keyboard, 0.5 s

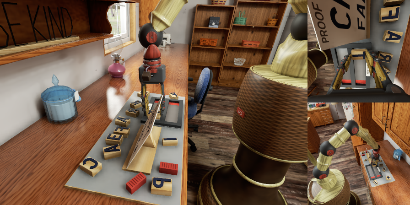R 16 337 598, 8 100 -1, -98 8 18, 49. Camera 396, 2 45 89, 100 -4 0

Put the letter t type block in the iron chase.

> d1 f9 s5 i1 j4 x10
